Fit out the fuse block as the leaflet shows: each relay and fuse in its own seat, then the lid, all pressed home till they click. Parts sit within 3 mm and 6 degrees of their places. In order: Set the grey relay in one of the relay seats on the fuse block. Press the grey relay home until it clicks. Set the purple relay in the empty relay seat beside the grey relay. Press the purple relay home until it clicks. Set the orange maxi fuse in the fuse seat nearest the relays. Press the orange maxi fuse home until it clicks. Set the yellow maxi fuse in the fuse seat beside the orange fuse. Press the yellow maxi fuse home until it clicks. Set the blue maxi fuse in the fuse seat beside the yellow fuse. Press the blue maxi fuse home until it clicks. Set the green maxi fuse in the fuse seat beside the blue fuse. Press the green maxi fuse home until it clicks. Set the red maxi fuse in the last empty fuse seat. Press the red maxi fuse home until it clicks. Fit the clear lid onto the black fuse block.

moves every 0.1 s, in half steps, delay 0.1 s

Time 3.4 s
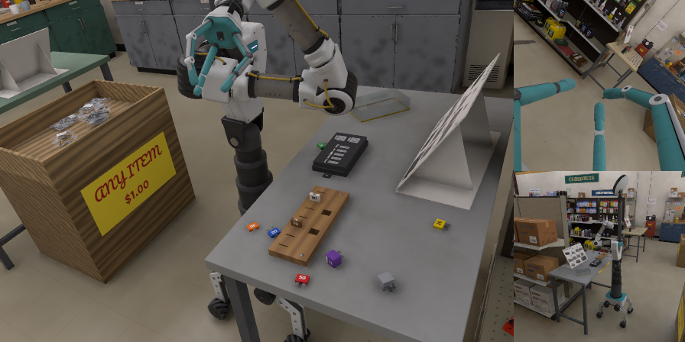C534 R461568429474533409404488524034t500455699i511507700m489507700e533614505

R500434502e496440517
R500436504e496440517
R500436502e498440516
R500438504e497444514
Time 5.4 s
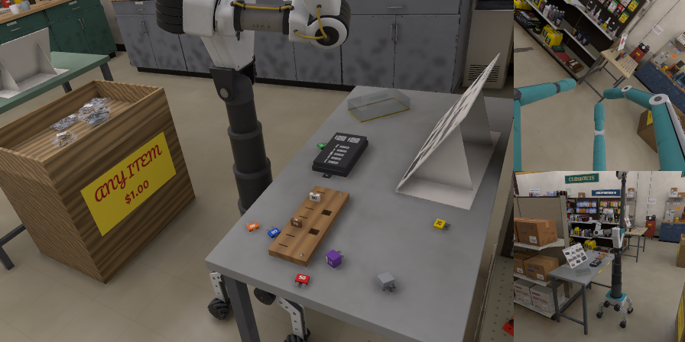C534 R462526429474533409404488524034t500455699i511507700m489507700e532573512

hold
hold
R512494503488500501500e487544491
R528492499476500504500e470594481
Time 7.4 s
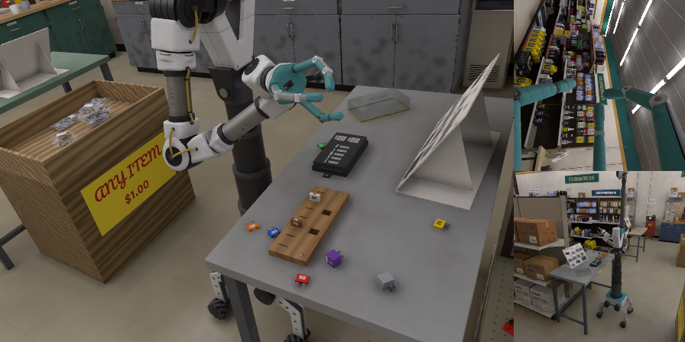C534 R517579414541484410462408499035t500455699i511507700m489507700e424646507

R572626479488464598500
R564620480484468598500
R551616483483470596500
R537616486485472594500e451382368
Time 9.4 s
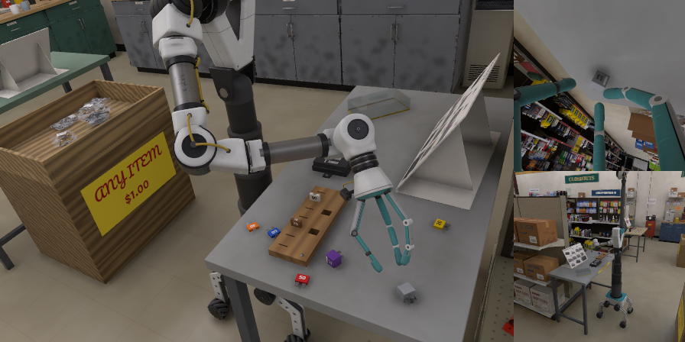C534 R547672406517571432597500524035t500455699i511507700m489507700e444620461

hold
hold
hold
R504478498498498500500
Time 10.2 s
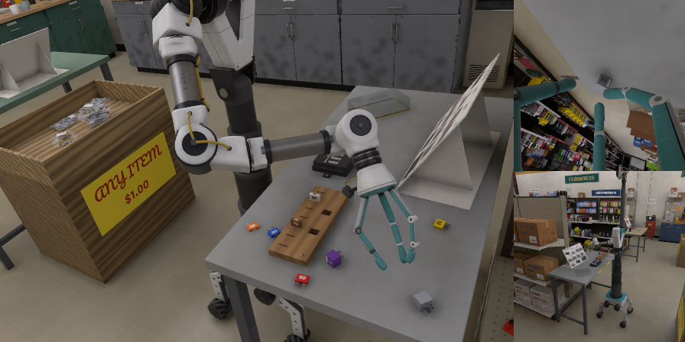C534 R548669404518571432597500525035t500455699i511507700m489507700e445618460

R555514430500486500500
R541528448500488500500
R525528469
R511522487
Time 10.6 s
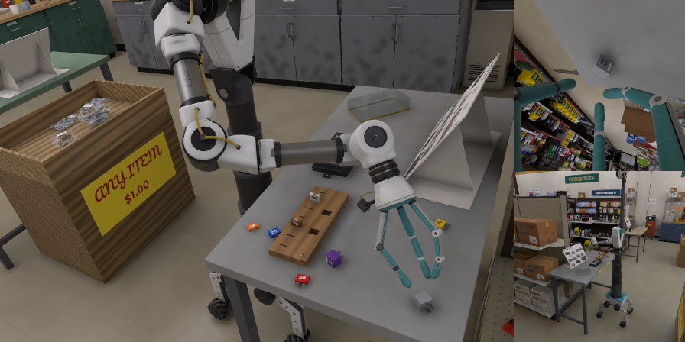C534 R557670393522571433595500532035t500455699i511507700m489507700e451615458

hold
hold
hold
hold
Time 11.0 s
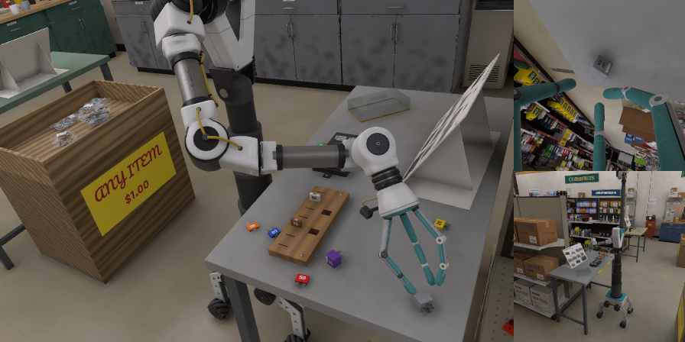C534 R558673391524571434594500534035t500455699i511507700m489507700e453616458

hold
R504516500498504500500
R508532497498508498500
R508546497
R506548499
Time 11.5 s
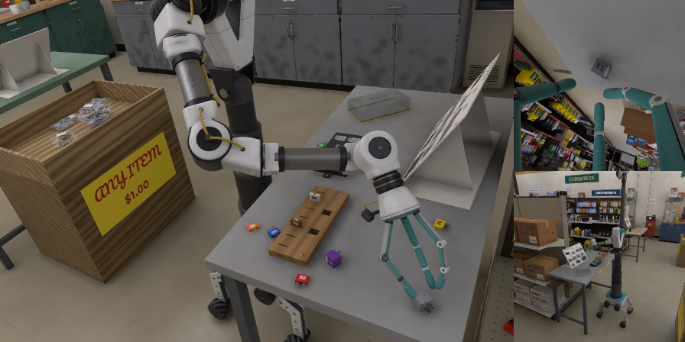C534 R559675390523571433595500532035t500455699i511507700m489507700e454617459

R500542500500502500500
R496534502
R496524502
R496516502
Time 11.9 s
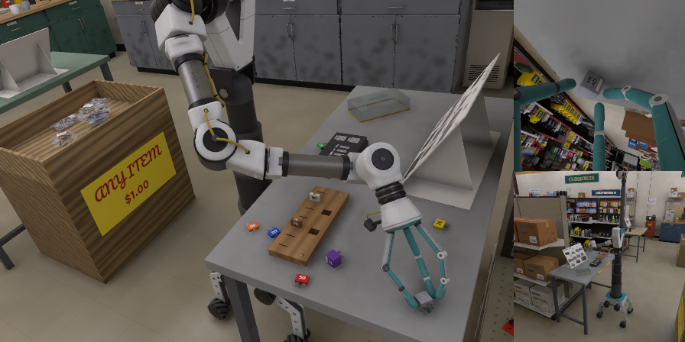C534 R559682390522570432595500530035t500455699i511507700m489507700e456619462

R498508502
hold
hold
Ri502500501
Ri503500501
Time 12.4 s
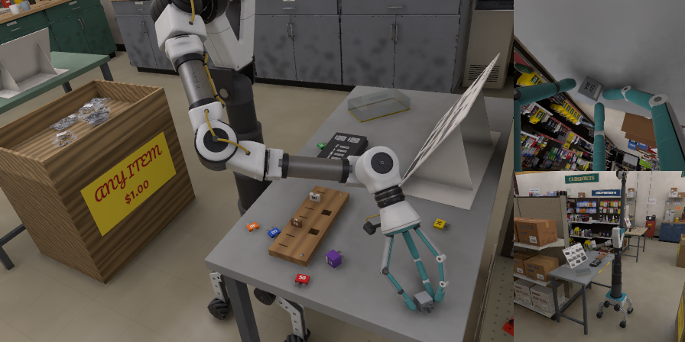C534 R559684390522570432595500530034t500455699i510506699m489507700e456619462

Ri504500502
Rt500513500i503500501m506497500
Rt500516500i494495501
Rt500513500i490492501m505497500
Rt500507500m503498500
Rt500509500i489491498m504496499
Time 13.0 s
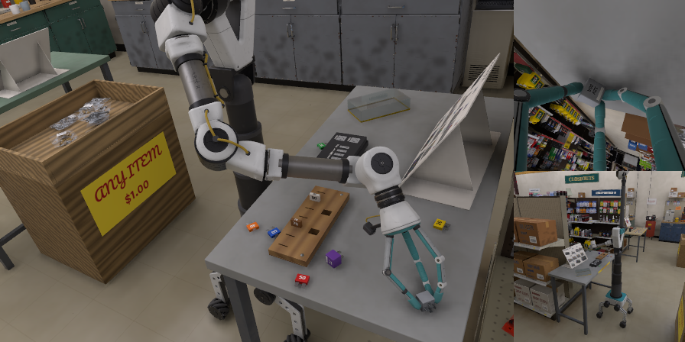C534 R559685390522570432595500530020t500467700i506504702m493505700e456619462

Rt500513499i491490495m505495498
Rt500517497i495491494m506494497
Rt500519496i502493496m507493496
Rt500521494i507494497m508492496
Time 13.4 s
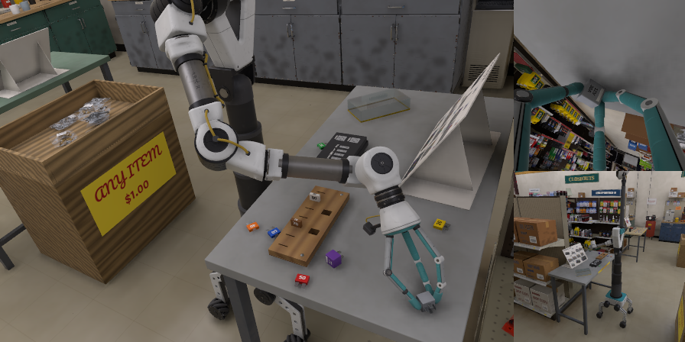C534 R559685390521570432595500530018t500468701i504504702m493504700e456619462

Rt500521494i507492496m507490495
hold
hold
hold
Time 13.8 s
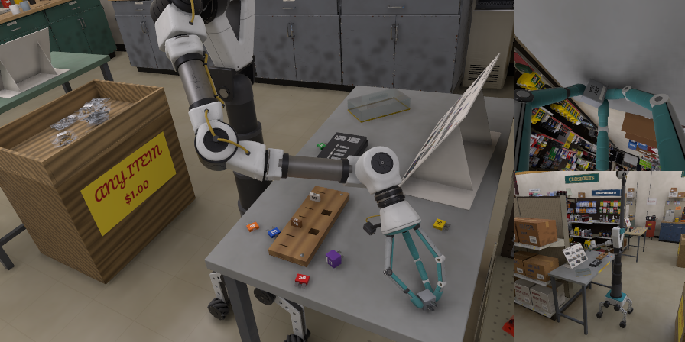C534 R559684390522570432595500530020t500472699i511507699m499507698e457619462

Rt500499500i490494502m491492503
Rt500498500i491495502m486488504
R498496504t500498500i491494502m485487504
R498478516501500494500t500504499i491492499m488488502
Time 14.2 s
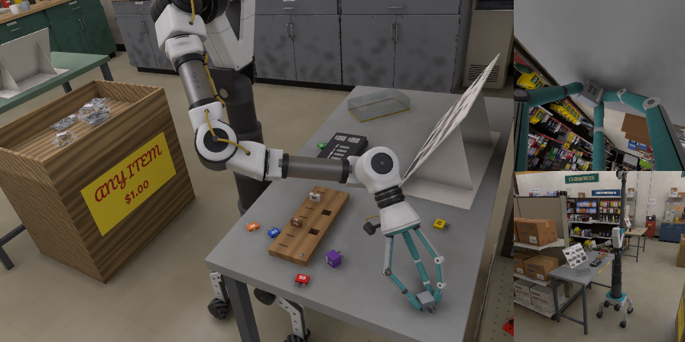C534 R559685390522570432595500530020t500466700i503504701m490502701e457619462

R496460537505500485500t500511498i496492498m497492499
R493446573513500471500t500518497i502493496m508498496
R491442607522500456500e405510497
R488446640531502447500e388516507
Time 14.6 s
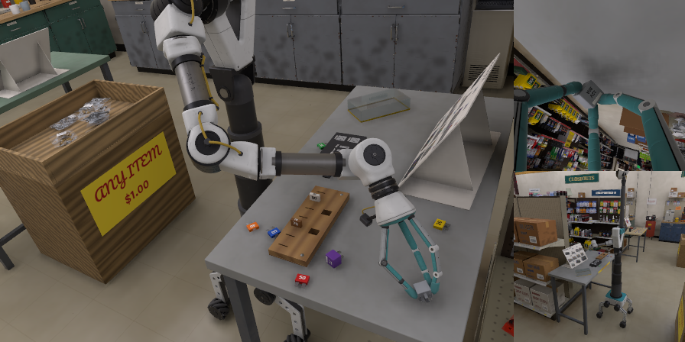C534 R559681394526571434595493530023t500465700i499503700m484498702e452620462

R488450658538502442500t500507499i507498500m513503496
R489458668547502443500t500509498i508496499m518503494
R489464670555500444500t500512497i507494499m520501492
R489470672561500450500t500513497i500492498m514496494
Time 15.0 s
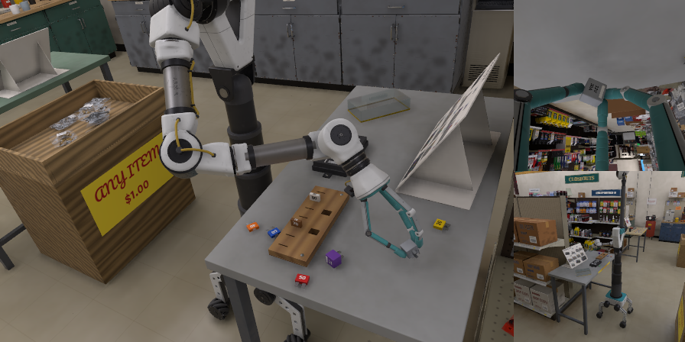C534 R559673421549571449587457523022t500470700i512506700m501508698e435623464

R489474672566500457500t500512497i490490497m502490498
R491476672571500465500t500511498i484490496m489486503
R493478672574500473500e444508526
R495482671576502480500t500500501m487495504e458506520
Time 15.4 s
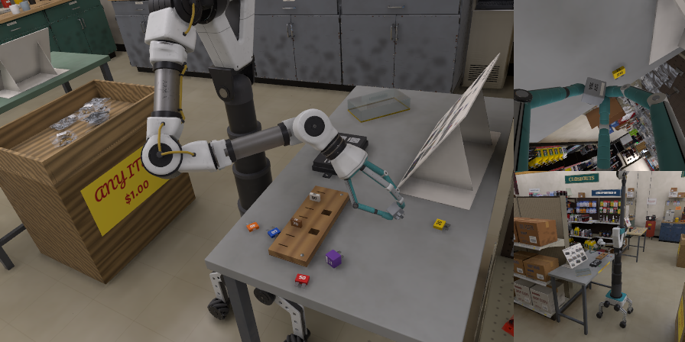C534 R558670445564571471576435506021t500471699i513504701m504507697e422626470

R495484673577502488500t500503500m487494503e472506519
R497488671580502496500t500507499m487494502e488510517
R497490673579500504500t500513496m492496500
R499492673578500512500t500518495m502499498
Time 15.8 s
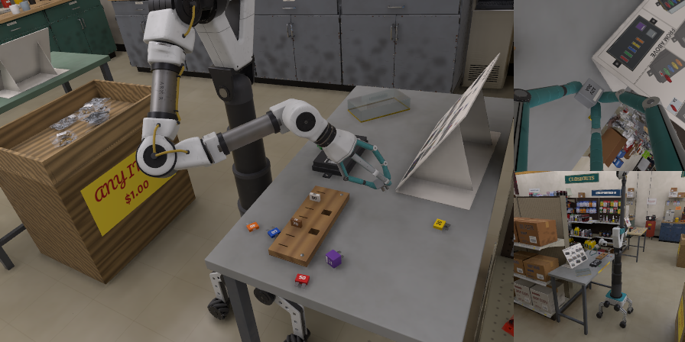C534 R558668473570571499569432478021t500465701i503502699m487501701e417628474

R499494673576500520500t500521494m511501496
R501496675573500531500
R501500675570500537500
R503504675567500546500
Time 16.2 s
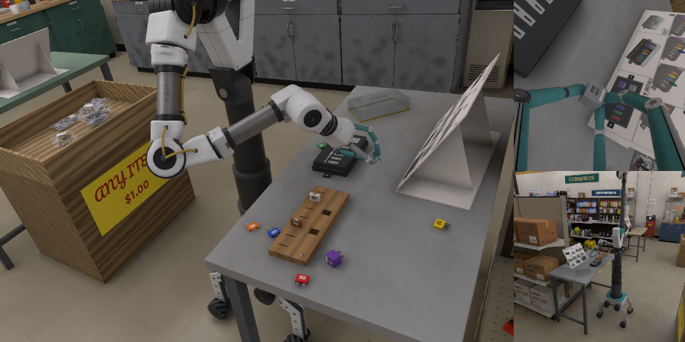C534 R558667501564571528574452452020t500471699i504507700m490506700e422632477

R503508673561500550500
R504512656551500549500
R504516636539498546500
R502522600528498535500
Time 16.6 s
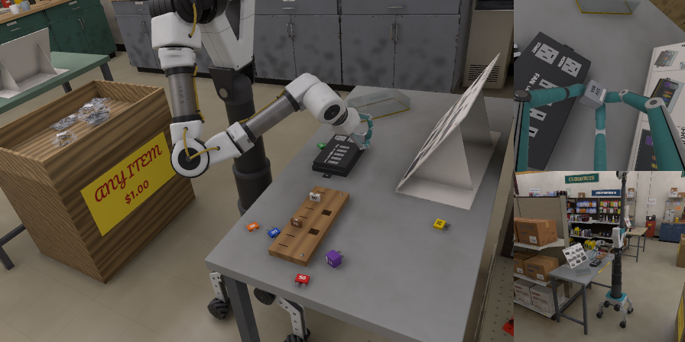C534 R557669528547571552581489442020t500471698i505507700m491507700e435637483

R503522568517500524500
R500518538510500515500
hold
hold
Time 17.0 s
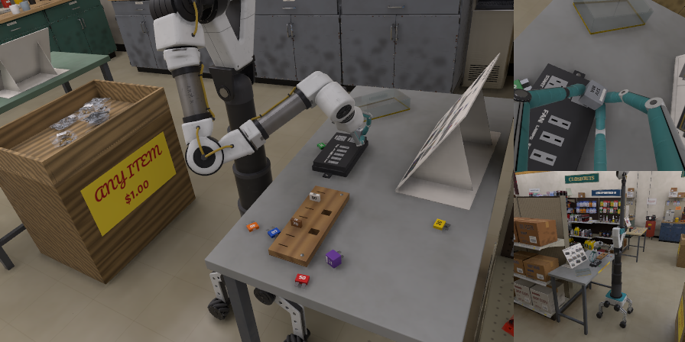C534 R557672542535571561581510442020t500471698i505507700m491507700e443640488

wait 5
R500500502
hold
hold
hold
R494500505501496488500
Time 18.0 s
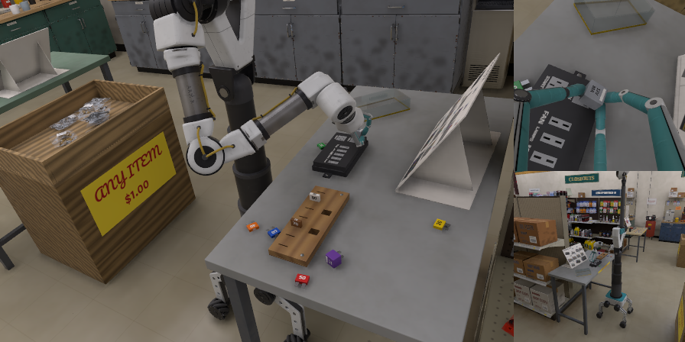C534 R557673542534571561581512442020t500471698i505507700m491507700e443640488

R489502507502492476500
R483504510505490465500
R481504512504488461500
R485504510503492472500
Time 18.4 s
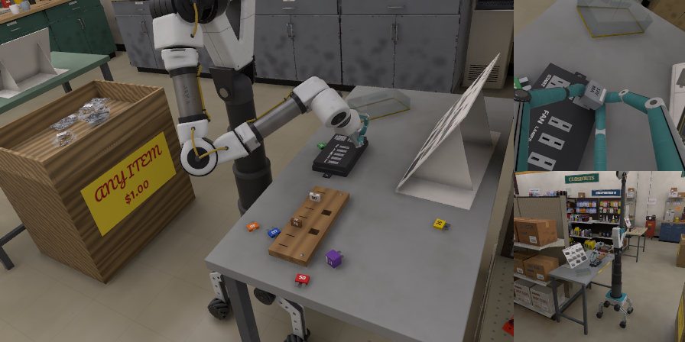C534 R556673543538567563583505445020t500471698i505507700m491507700e438640488

hold
R496500504501498492500
hold
hold
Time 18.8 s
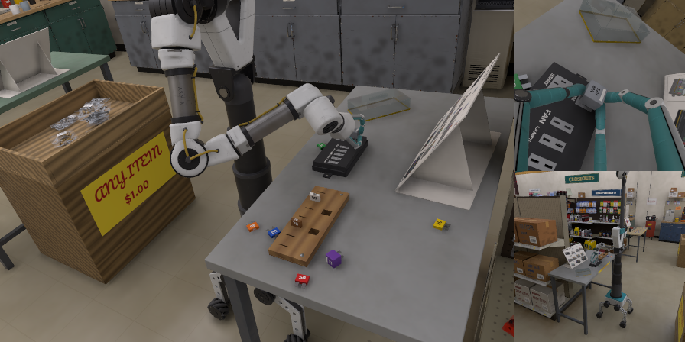C534 R555673544544561566585495448020t500471698i505507700m491507700e432640489

hold
R500502504
R501506506500500502500
R501510508
R503510508
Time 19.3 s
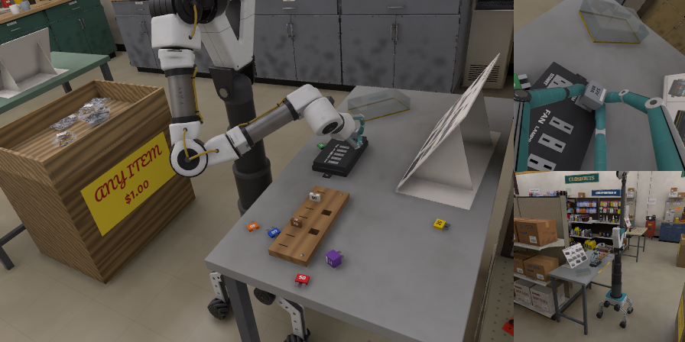C534 R555674544544561566585494448020t500471698i505507700m491507700e432640489

R501508506
R500506504
R498506502
R500506500
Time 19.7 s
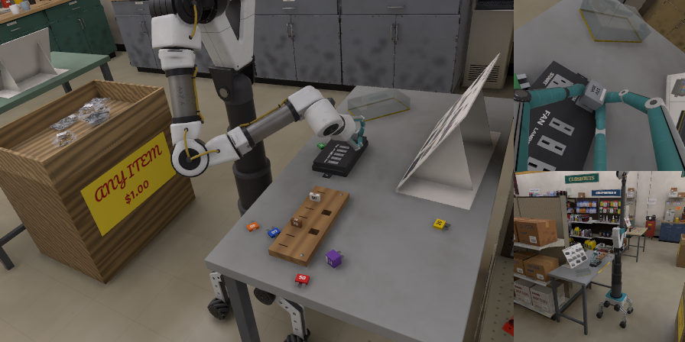C534 R555675545544561566585495448020t500471698i505507700m491507700e432641490

hold
R500504500
hold
hold
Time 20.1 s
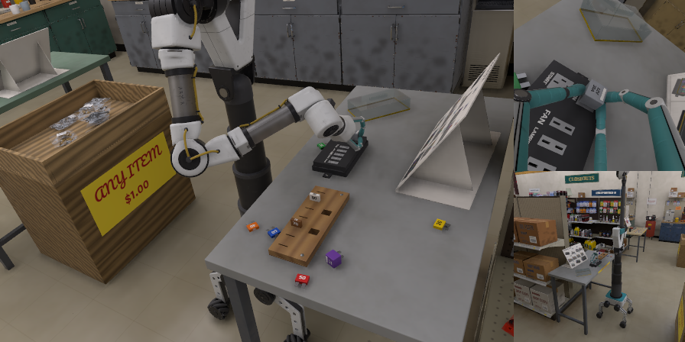C534 R555676545544561566585495448020t500472698i505507700m492507700e432641490

Rt500481500i507504500m496502500
Ri510506500m495503500
Rt500479501i512508500m493504500
Rt500492500i505504500m492504501
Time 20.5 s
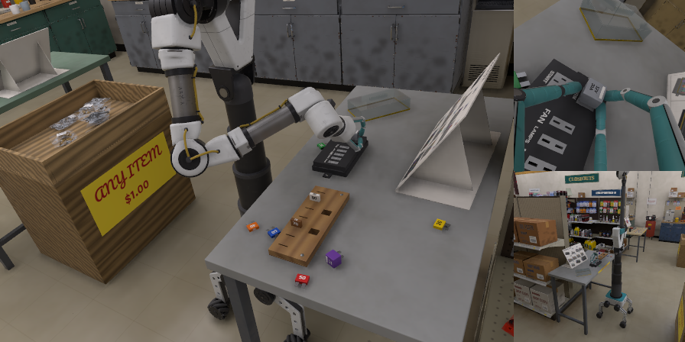C534 R555676545544561566585495448032t500458698i510509700m492508699e432641490

Rt500503500i497498500m491504503
Rt500507500i493496500m490503504
Rt500507500m491502505
Rm492501505
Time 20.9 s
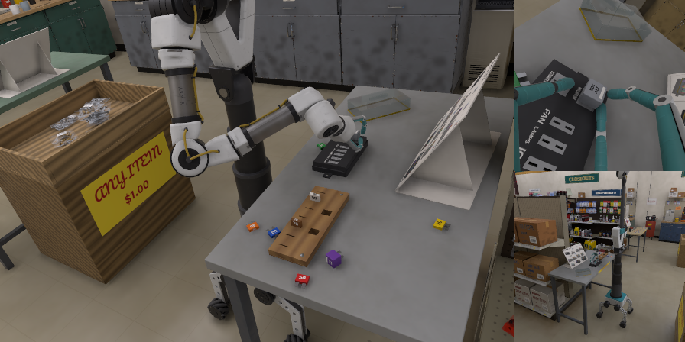C534 R555676545544561566585495448038t500455699i512511700m490509699e432641490

Rm492500504
Rm491500503
Rm490500502
Rm489500501
Rm489501500
Rm488501499
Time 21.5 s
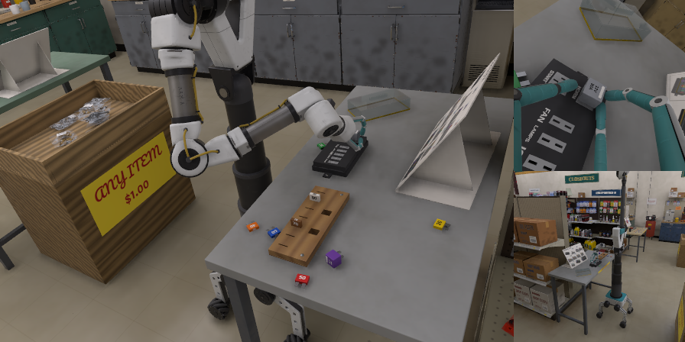C534 R555676544544561566585495448033t500458699i510510700m491508701e432641490

R498498504m488501499
R500476502m489501501
R504450500496502500500m490501503
R516436494472504499500m497500504
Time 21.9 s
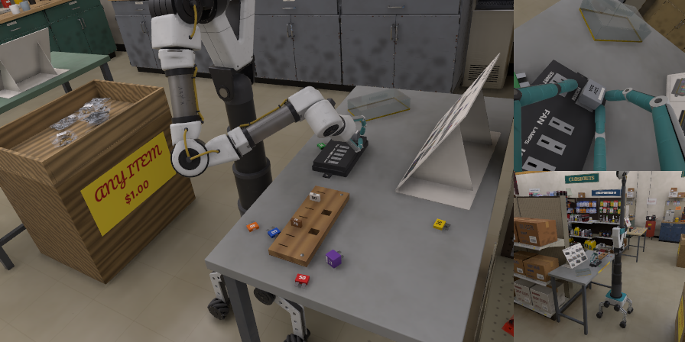C534 R555675545544561566585495448035t500458699i510510700m486508698e433641490

R527436493448508499500t500499500i500499500m505500503
R529452493438508498500i501498500m508498500
R527472493445510497500t500498501i501497500m507498499
R518488496464506498500i501498500m504498498
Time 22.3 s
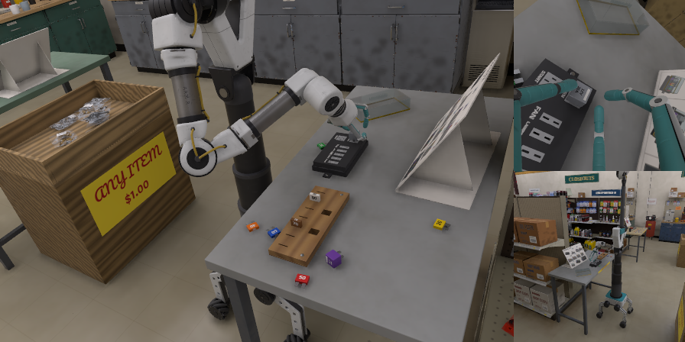C534 R558668542545573552584484448036t500457699i510509700m485509702e439640489

R508502497
R504510500
R502516500496502500500
R502522500t500498500
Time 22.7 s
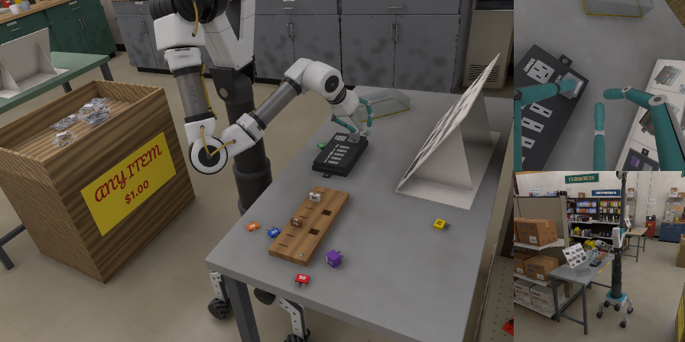C534 R561667541547579539582476449034t500457699i511507700m489507700e444641490

R500526498t500495501
R500530498t500490502
R498532498t500486502
R498532498t500482502
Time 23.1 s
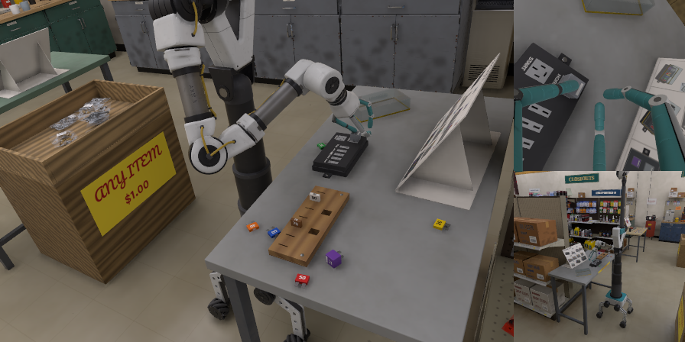C534 R561668540548579539582476448031t500460699i511507700m489507700e444641490

R498526500t500482502
R498512502
R498494504
R497472506t500485501
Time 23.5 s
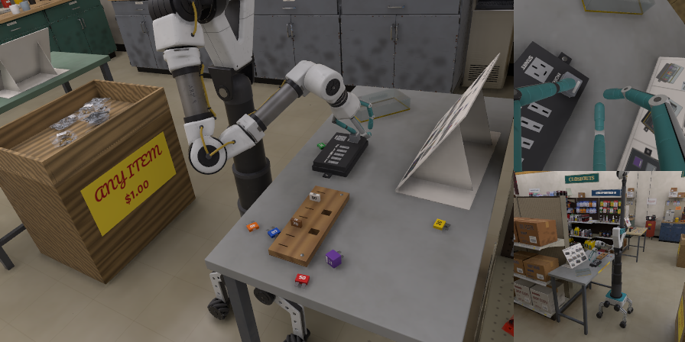C534 R561669540547579539582477448035t500454700i511507700m489507700e444641490

R495454509t500488500
R497454506t500501498
Rt500512499
Rt500512499
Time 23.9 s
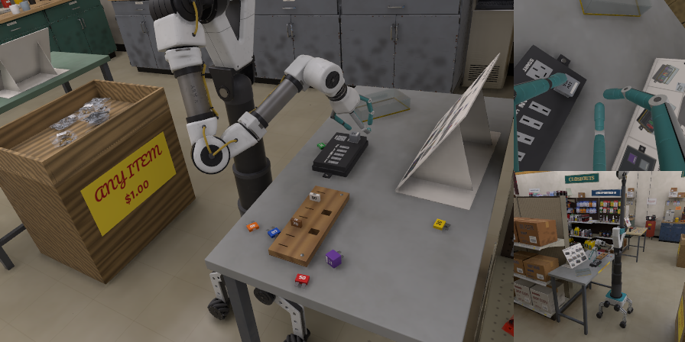C534 R561665540547580538582476448044t500441701i511507700m489507700e446641490

Rt500508500
R498496504t500504500
hold
hold
